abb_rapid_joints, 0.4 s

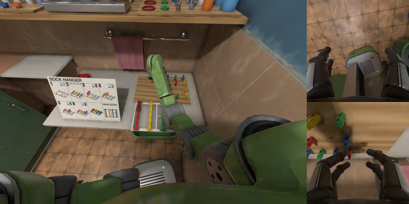R joints -7 33 23 63 133 109 74, 737 -162 919, 50 -14 -86, 25 97 -1, 42, tips 19 -29 147, 18 29 147, -18 29 147, -18 -29 146. L joints 90 -47 54 87 39 -116 104, 83 440 684, 0 0 -100, 91 -42 0, 126, tips 18 74 147, 18 -74 147, -18 -74 147, -18 74 147. Torso joints 638. Base. Head -12 54. Camera 104 -14 1475, 57 -12 -81, -20 -98 0
T_ROB_R: MoveAbsJ [-7.5,33.0,22.8,63.2,133.3,109.3,73.7], vmax, fine, tool0;
T_ROB_R: g_MoveTo 42.0;
T_ROB_R: Set_thumb [18.6,-28.9,146.7];
T_ROB_R: Set_index [18.4,29.1,147.0];
T_ROB_R: Set_middle [-18.4,28.8,146.5];
T_ROB_R: Set_ring [-18.4,-28.8,146.4];
T_ROB_L: MoveAbsJ [89.8,-46.6,53.8,87.4,39.1,-116.2,104.0], vmax, fine, tool0;
T_ROB_L: g_MoveTo 126.1;
T_ROB_L: Set_thumb [18.4,74.0,146.6];
T_ROB_L: Set_index [18.4,-74.0,146.6];
T_ROB_L: Set_middle [-18.4,-74.1,146.5];
T_ROB_L: Set_ring [-18.4,74.1,146.5];
Set_torso [638.4];
Set_base [0.0,0.0,0.0];
Set_head [-11.6,54.4];

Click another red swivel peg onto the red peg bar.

T_ROB_R: MoveAbsJ [-1.5,51.6,10.4,45.6,143.9,92.0,78.6], vmax, fine, tool0;
T_ROB_R: g_MoveTo 41.8;
T_ROB_R: Set_thumb [18.7,-29.0,146.6];
T_ROB_R: Set_index [18.4,29.2,147.0];
T_ROB_R: Set_middle [-18.4,28.9,146.5];
T_ROB_R: Set_ring [-18.4,-28.9,146.4];
T_ROB_L: MoveAbsJ [89.9,-46.6,53.8,87.4,39.1,-116.2,104.0], vmax, fine, tool0;
